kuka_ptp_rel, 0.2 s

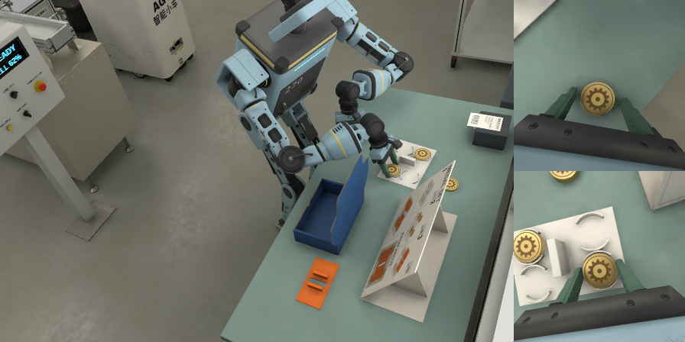R joints 79 14 -64 92 -143 89 50, 562 -27 19, 38 8 -92, 23 -97 1, 59. L joints 77 23 -81 128 -137 95 52, 344 7 16, 24 -22 -95, -68 -73 0, 79. Torso joints 424. Base. Camera 1261 -1081 1423, -57 38 -73, 68 71 -16

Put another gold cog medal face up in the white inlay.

R: PTP_REL {A1 -0.06, A2 0.05, A3 0.03, A4 0.03, A5 0.04, A6 -0.04, A7 0.00}
R: GRIP(71.1)
L: PTP_REL {A1 0.00, A2 -0.03, A3 0.26, A4 -0.26, A5 0.64, A6 -0.04, A7 -0.16}
L: GRIP(39.0)
